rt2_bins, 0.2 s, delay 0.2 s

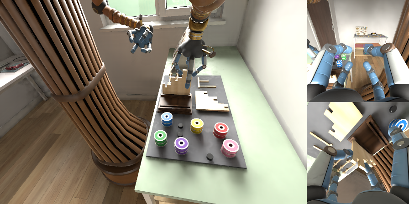R 517 0 187, -13 0 -99, -99 5 13, 46, tips 0 -32 178, 115 0 177, 0 33 179, -116 0 176. L 243 109 307, -5 -100 0, -71 3 71, 55, tips 0 38 179, 37 0 179, 0 -37 179, -37 0 179. Base. Camera 470 -690 602, -17 73 -66, 99 13 -11

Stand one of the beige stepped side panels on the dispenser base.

0 129 128 128 128 128 128 214 128 128 128 128 128 128 128 128 128 128 128 128 128 128 128 128 128 128 182 128 128 128 128 128 128 128 128 128 128 128 128 128 128 128
